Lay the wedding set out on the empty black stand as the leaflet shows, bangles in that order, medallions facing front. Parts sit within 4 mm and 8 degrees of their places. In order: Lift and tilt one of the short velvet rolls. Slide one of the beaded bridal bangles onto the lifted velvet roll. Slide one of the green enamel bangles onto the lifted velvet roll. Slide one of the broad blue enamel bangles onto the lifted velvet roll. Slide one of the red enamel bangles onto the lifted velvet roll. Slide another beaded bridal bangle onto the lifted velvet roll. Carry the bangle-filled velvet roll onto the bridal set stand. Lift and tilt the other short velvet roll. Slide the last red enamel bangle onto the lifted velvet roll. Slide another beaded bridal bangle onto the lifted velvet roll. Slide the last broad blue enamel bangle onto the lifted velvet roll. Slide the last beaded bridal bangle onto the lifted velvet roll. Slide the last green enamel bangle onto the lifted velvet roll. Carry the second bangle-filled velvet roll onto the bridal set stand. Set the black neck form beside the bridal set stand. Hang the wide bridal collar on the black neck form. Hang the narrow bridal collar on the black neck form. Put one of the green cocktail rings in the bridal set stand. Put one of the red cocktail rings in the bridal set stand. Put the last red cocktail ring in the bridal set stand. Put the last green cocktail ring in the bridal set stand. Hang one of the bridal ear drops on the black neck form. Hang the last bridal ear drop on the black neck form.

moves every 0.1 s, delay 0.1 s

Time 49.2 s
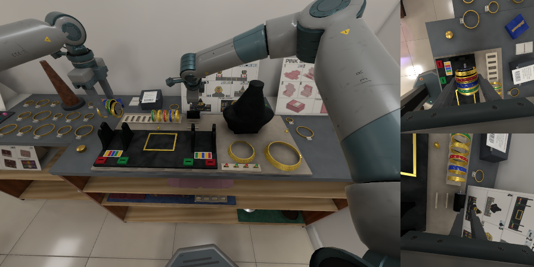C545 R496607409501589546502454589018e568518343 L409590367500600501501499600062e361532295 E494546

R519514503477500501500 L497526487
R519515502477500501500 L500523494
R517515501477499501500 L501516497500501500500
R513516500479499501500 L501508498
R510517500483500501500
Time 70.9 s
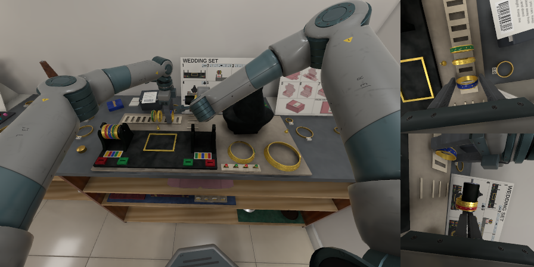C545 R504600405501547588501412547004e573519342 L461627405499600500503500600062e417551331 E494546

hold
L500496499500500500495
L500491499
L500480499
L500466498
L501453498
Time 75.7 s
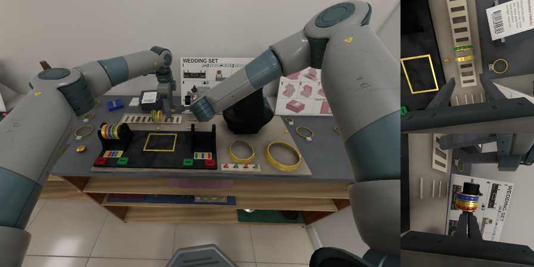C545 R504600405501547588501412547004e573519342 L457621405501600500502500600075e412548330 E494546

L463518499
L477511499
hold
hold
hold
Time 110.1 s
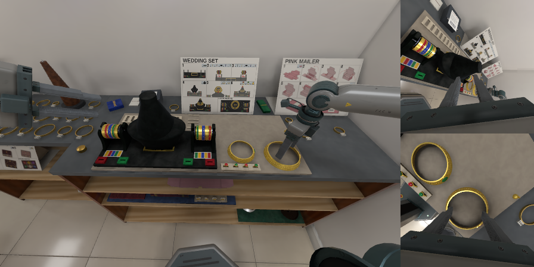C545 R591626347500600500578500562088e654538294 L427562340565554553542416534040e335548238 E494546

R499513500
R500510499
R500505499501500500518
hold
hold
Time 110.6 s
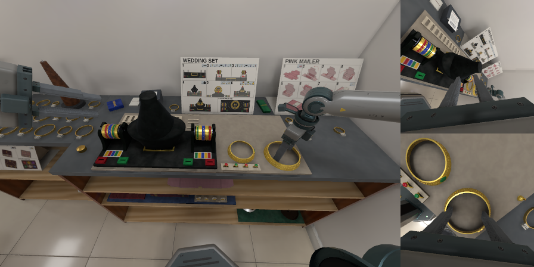C545 R590630347500600500578500562104e653540294 L427562340565554553542416534040e335548238 E494546

hold
R500498499
R500493499
R499485499500501500500
R495475500500504500500
R487465501500508500500e494483506
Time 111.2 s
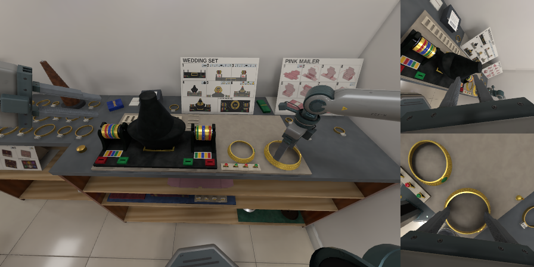C545 R590626347500600500579500561104e653539294 L427562340565554553542416534040e335548238 E494546

R474458503500513500500
R462454504500516500500
R452453505500518500500
R448455505500519500500
R445457505500519500500e463464535
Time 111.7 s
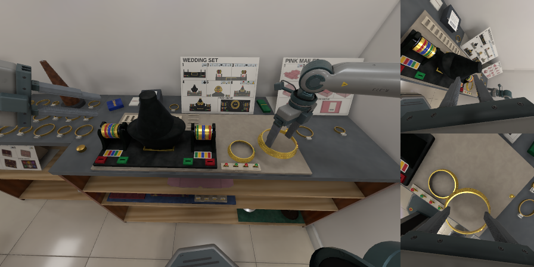C545 R574607349500600500591500542104e645527303 L427562340565554553542416534040e335548238 E494546

R444459505500520501500e459463534
R443461505500519501500
R442462506500519501500
R442464506500519500500
R441464506500519500500e448467526
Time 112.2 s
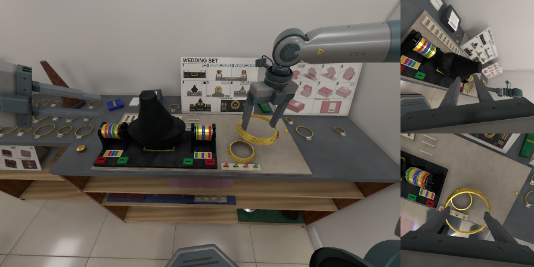C545 R550591352500600500599500514104e627512317 L427562340565554553542416534040e335548238 E494546

R441465506500519500500e446467523
R440466505500519501500e445468520
R440467506500520501500e444471518
R439468506500519501500e442473515
R439470506500519501500
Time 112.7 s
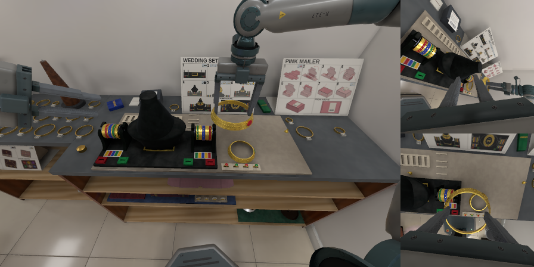C545 R524577355500600500599500485104e603498325 L427562340565554553542416534040e335548238 E494546

R438470506500519501500
R438471506500519501500
R438472506500519500500
R438474506501519500500
R437476507501519500500
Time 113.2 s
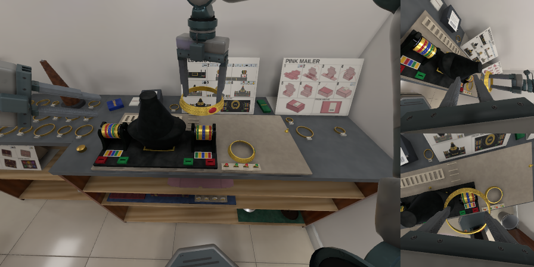C545 R497564358500600499590499457104e576489328 L427562340565554553542416534040e335548238 E494546

R436478507501519501500
R435481507500519501500
R434487507501519501500
R436494506501519501500 L502500499500500500497
R444507505501518501500e437510496 L505503501
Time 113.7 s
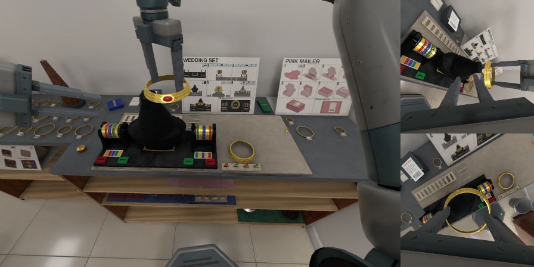C545 R469558361500600500575499433104e547488327 L427562340565554553542416534037e335548238 E494546

R456519504501516501500 L509508504
R474530503500511501500 L514515509
R488535502500506501500 L519521512
R498538500 L521524514
R501537499501501500500 L521525514
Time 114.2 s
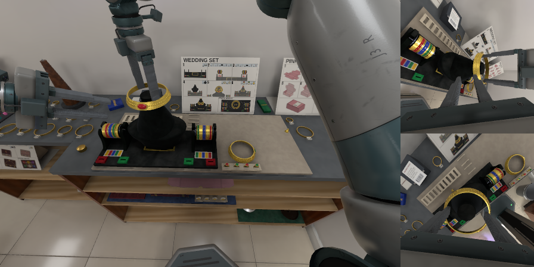C545 R457569363500600499563500423104e535494328 L433569344565554553542416535037e336549244 E494546

R501532498 L518521511
R501525498 L514516508
R501515498 L509509504
L505503501501500501500
hold
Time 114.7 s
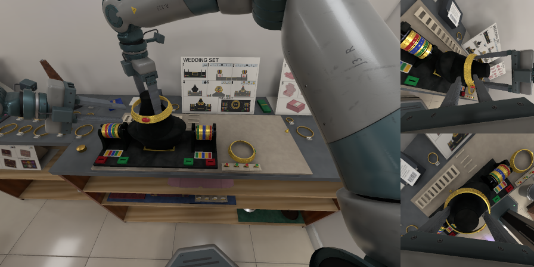C545 R456580362500600500563500422104e535497330 L438575347565554553542416534037e337551250 E494546

hold
hold
hold
L501499500
hold
R503498499 L501499500
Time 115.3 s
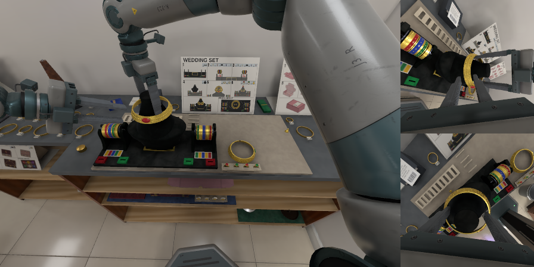C545 R456580362500600500563500422104e535497330 L438575348565554553543416534037e337551250 E494546

L501499500
hold
hold
R501499499
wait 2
L506501501
L510504503
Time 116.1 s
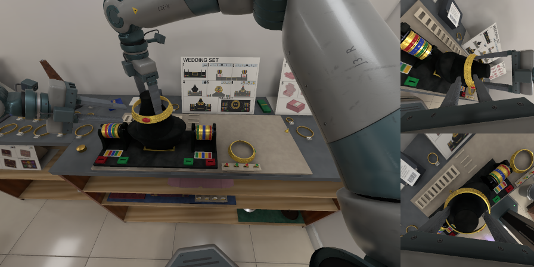C545 R457580362500600500563500422104e535497330 L437576348565554553543416534037e337551250 E494546

L515507506e504499517
L516509508
L515508508500500499500
L512507507
L508504504
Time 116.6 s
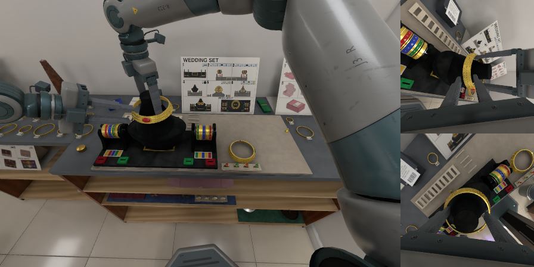C545 R457580362500600500563500422104e535497330 L443579351565554553542416534037e339552257 E494546

hold
hold
hold
L501499499500500500480
hold
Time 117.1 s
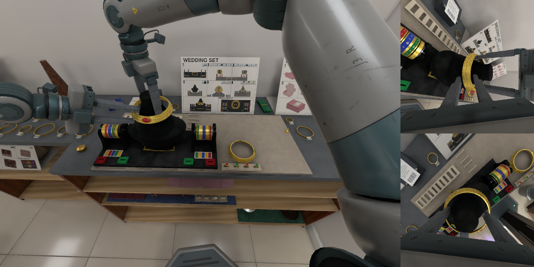C545 R457580362500600500563500422104e535497330 L444580352566554553542416534034e339552258 E494546

hold
hold
L502499499500500500491
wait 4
L502499498
hold
hold
hold
R501499499500500500490
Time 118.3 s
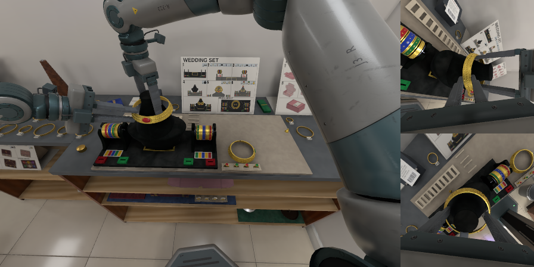C545 R457580362500600500563500422104e535497330 L444580352566554553541416535025e339552258 E494546

hold
hold
hold
R502498499
R502491499
R502483499
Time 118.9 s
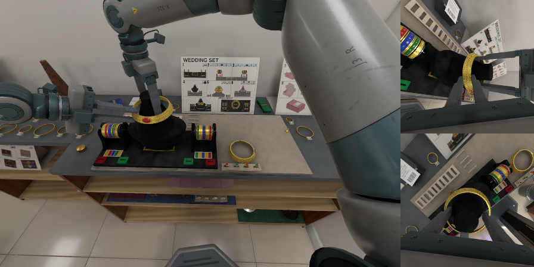C545 R457579362500600500563500422094e535497330 L444580352566554553542416534025e339552258 E494546

R501472499
R501465498
R501460498500499501500
R504459499500497500500
R514461497500491500500
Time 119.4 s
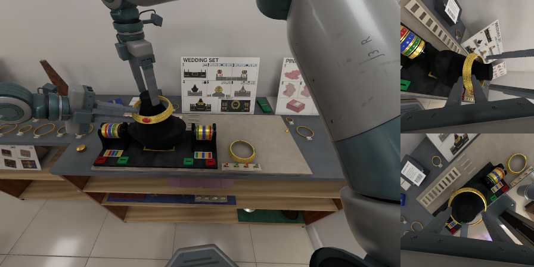C545 R457565362500600500564500423094e535492327 L444580352566554553542416534025e339552258 E494546

R526466496500486500500
R543480494500481500500 L502502499501500501500
R556496492500478500500 L502506499
R562511492500476500500 L502511499
R563520492500475500468 L501513500
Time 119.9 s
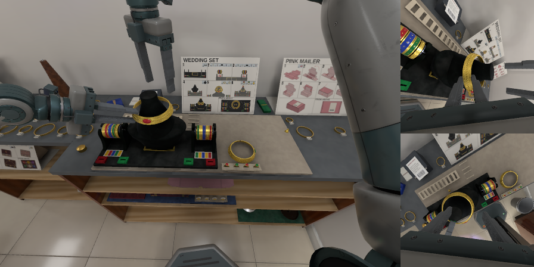C545 R474558360500600501582501443094e554488328 L444582352565554553542416534025e339553258 E494546

R561527492499475500500e560511508 L500514500
R559530491499476500500e558515507 L500514500
R558533491499476499500 L500513499500499501500
R558535491500476499500 L501511499
R557537492500475500500 L501507499
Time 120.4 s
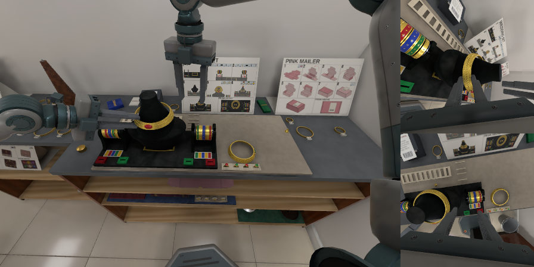C545 R499572357500600500597500477062e580494330 L444588352565555553543416534025e339555257 E494546

R556537492500475500500
R554539493500475500500
R553540493500476499500
R552542493500476499500e546530495 L501499499
R551543493500476500500e544531493
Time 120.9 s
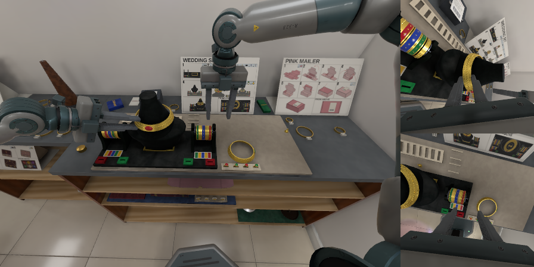C545 R522589355500600500599500513062e602506330 L443589352564555553543416534025e339555257 E494546

R550544493500476500500e542532492
R548546493500476500500e541534491
R545549493500475500500e537535491
R542551494500476500500
R533549495500478499500
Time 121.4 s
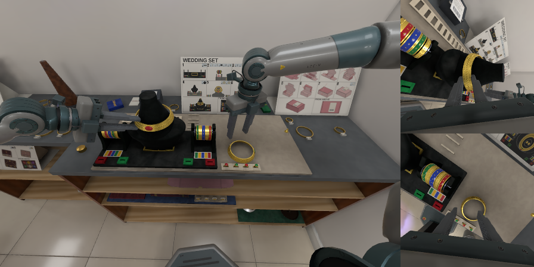C545 R541610353499600500588501548062e620521326 L444589352564555553543416534025e339555257 E494546

R524545496500481500500
R513536497500488500500
R506527498500494500500
R502515499
hold
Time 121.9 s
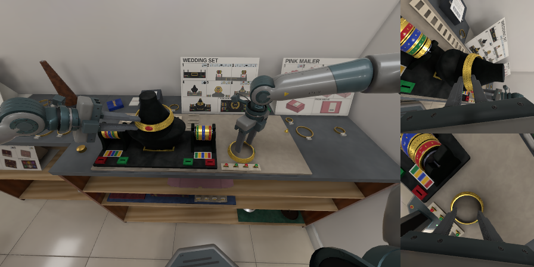C545 R548625352500600500578501563062e624530325 L443590352564555553543416534025e339555257 E494546

R500501499
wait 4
R500499499 L500499499
hold
hold
R500499499 L500499499
hold
hold
hold
R499504500 L500501499500500499500
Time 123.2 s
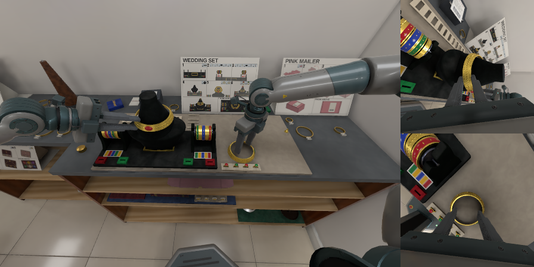C545 R547625352500600500578500562062e624531326 L443590352564555553543416534025e339555257 E494546

R498509500 L500504499
R499514500e495506505 L500507499
R500514500e496504504 L500507499500500499500
R501510499e497504503 L500505499
R500505499501500500517 L500504499499500499512
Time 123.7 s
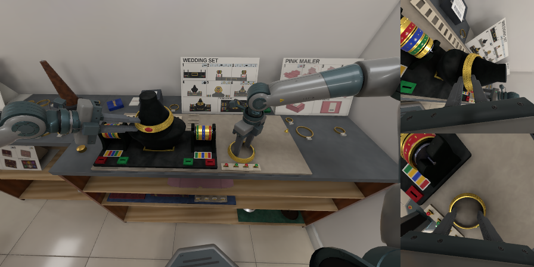C545 R547630352500600500578500562062e623532327 L443592352565554553541416534025e338556256 E494546

L501501500499500500500
hold
hold
R501499500 L501499499
R501494500 L498497496
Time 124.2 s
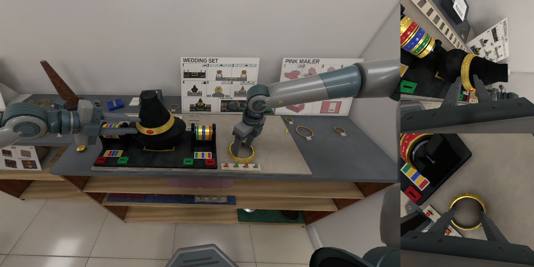C545 R547630352500600500578500563076e622533327 L443592352565554553541416535037e339557256 E494546

R501486500500501500500 L494492493
R499472499500505500500 L491482491
R496460499500511500500 L490473490
R489448500500517500500e493471497 L494465493
R482441501500521500500e486464499 L498461497
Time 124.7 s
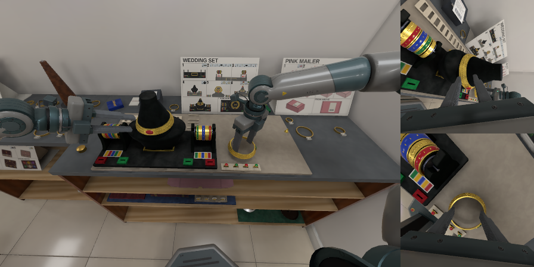C545 R545619352500600500584500554076e623526326 L439585349565554553541416535037e337554252 E494546

R473438503500523500500 L501460500500501501500
R467439503500524500500 L502461501
R461443503500524500500 L503466501
R457445504500524500500 L503472500
R453448504500524500500e455464508 L502482500
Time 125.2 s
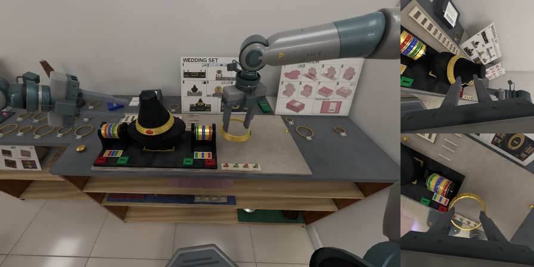C545 R531593354500600500598500522076e611510327 L440570350565555552542416535037e338549255 E494546

R451450504500524500500e451465507
R448453505500524500500e448467506
R447456505500524500500e446470505
R445458506500524501500e444473503
R443461505500523501500e442475501
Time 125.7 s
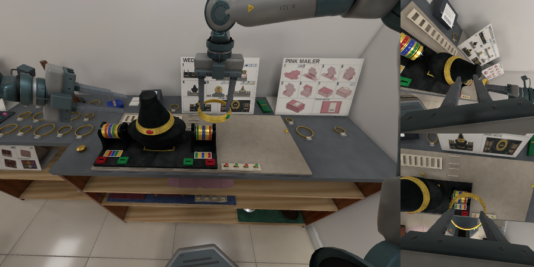C545 R509574356500600500599500485076e589496329 L440568350565555552542416535037e338549255 E494546

R442463506500523501500
R440466506500524501500
R439469506501524500500
R437474506501524500500
R435480507501524500500
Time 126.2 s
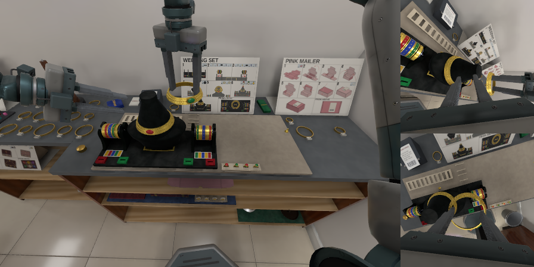C545 R482559359500600500588500452076e562487328 L440567350565555552542416535037e338549255 E494546

R435487507500524501500
R440502506500523501500
R449516505501521501500
R466530503501516501500
R483536502501512501500
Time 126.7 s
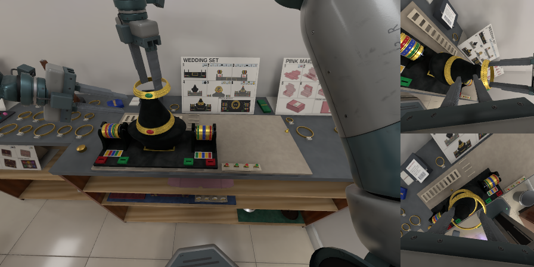C545 R458561362500600500567499426076e537491327 L440567350565555552542416535037e339549255 E494546

R495534500
R500527499
R501516499
R501507499500500500500
hold
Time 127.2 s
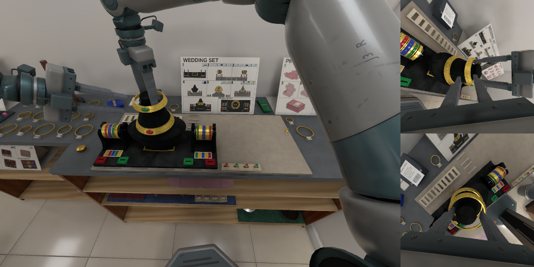C545 R456572362500600500563500422076e535495329 L440567350565555552542416535037e339549255 E494546

hold
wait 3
R502499498 L502499499
R502498498
hold
R502498499
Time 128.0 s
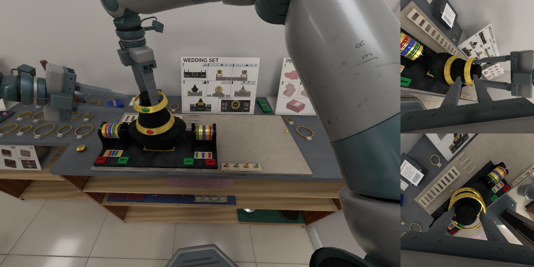C545 R457572362500600500563500422076e535495329 L440567350565555552542416535037e339549255 E494546

hold
hold
L506502501500500500495
L510504503
L515508506
L516509507e505499515
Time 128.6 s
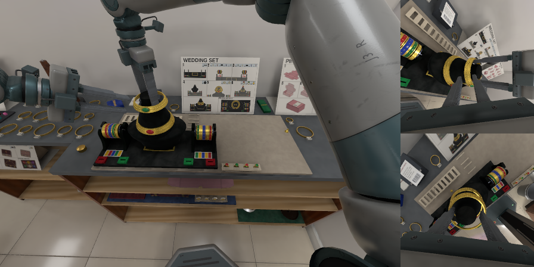C545 R457572362500600500563500422076e535495329 L443569351565555552542416535032e339549258 E494546

L514509508e505499515
L512506506501500500500e504500512
L508504504e503503509
hold
hold
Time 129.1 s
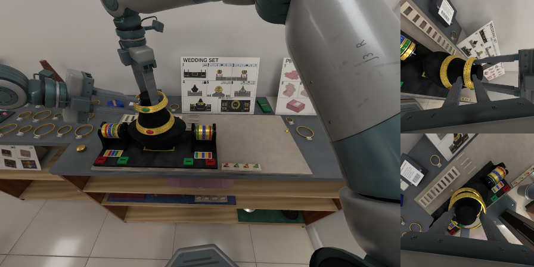C545 R457572362500600500563500422076e535495329 L447572354565554553542416534032e341549262 E494546

hold
hold
L501499499500500500481
hold
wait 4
R502499499500500500491 L502499499500500501490
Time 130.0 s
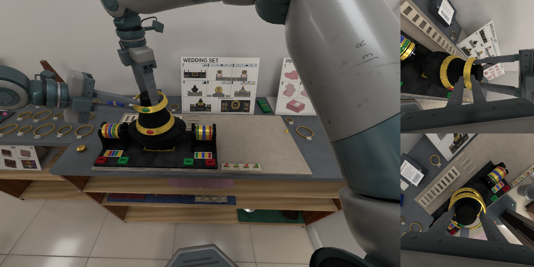C545 R457572362500600500563500422076e535495329 L447572354566554553542416534021e341550263 E494546

hold
hold
hold
R501495499 L501498498
R501488499
R501479498500499500500
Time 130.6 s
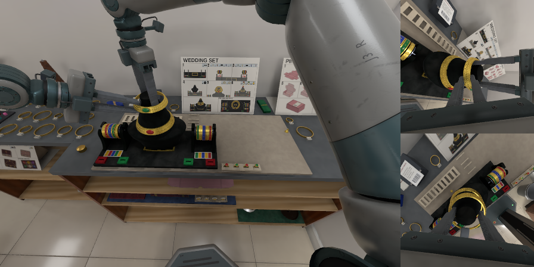C545 R457572362500600500563500422067e535494329 L447572354565555552543416534020e341549263 E494546

R502470498500497500500
R507465497500493500500
R516464494500486500500
R527471491500480500500
R536482488500477500500
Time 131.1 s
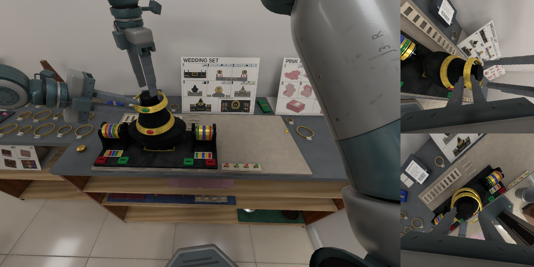C545 R460559361500600500571500430067e540489326 L447572354565555552543416534020e341549263 E494546

R542494486500477500500 L502501500
R544503486500477500500e545496503 L501505500
R543508486500476500500 L500509500
R542512486500476500500 L500512500
R541514485500476500460 L500514500
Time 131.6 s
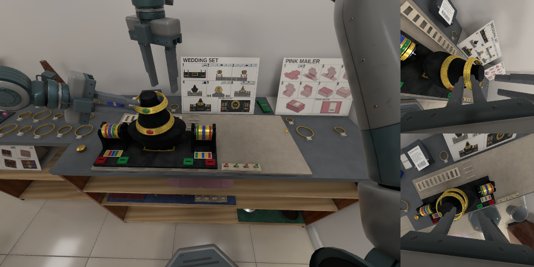C545 R476558356500600500591500458067e559487328 L447574354565555552543416534020e341550262 E494546

R541516485500476500460 L501514500500501500500
R541517486500476500471 L501514500
R541518487499477500500 L501512500
R540519487499477499500 L500509500
R540520487500477499500
